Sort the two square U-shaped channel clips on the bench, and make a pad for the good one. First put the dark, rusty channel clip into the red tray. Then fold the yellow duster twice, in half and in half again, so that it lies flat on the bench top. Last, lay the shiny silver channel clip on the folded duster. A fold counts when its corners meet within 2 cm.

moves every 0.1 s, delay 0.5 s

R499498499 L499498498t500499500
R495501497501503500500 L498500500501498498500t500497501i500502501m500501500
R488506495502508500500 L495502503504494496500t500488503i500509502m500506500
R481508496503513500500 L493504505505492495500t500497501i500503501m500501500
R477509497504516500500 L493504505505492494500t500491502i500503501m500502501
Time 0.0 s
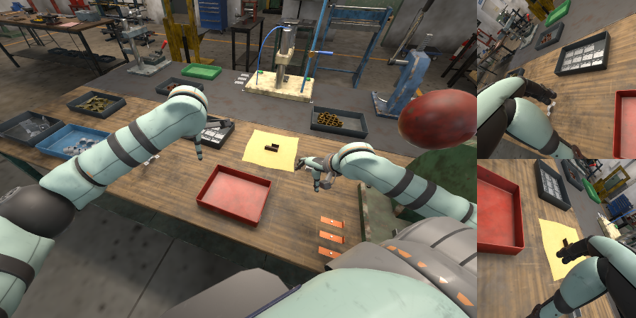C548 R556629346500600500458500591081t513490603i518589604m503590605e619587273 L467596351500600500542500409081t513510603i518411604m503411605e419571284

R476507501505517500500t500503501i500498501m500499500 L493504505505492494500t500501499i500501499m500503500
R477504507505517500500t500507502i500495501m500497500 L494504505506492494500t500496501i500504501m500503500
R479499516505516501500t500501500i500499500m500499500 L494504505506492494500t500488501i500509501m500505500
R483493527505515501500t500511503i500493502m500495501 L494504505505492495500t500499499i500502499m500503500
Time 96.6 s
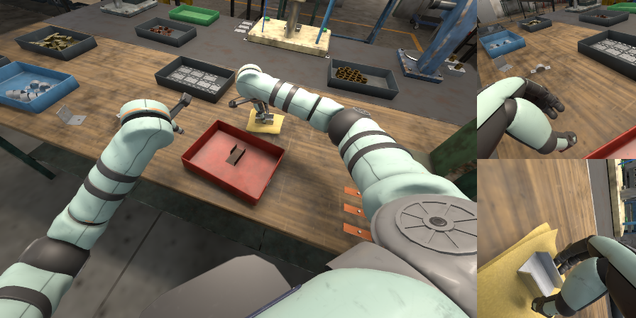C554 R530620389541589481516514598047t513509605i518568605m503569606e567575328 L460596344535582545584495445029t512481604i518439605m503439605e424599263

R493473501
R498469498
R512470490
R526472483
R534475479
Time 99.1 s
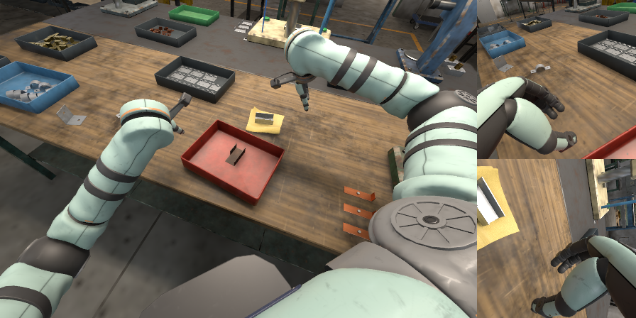C554 R556592374541589481516514598048t513509605i518569605m503570606e596556318 L460596344535582545584494445029t512481604i518439605m503439605e423599263

hold
hold
hold
hold
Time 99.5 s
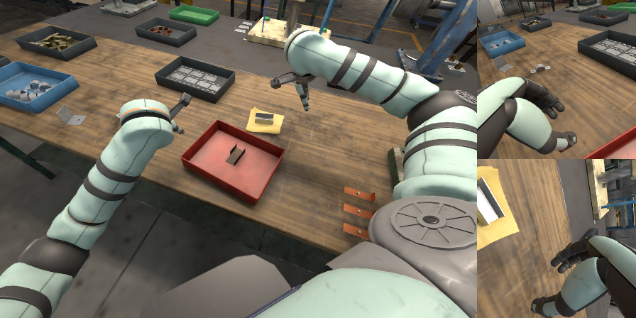C554 R556592374541589481516514598048t513509605i518569605m503570606e596556318 L460596344535582545584495445029t512481604i518439605m503439605e423599263

done
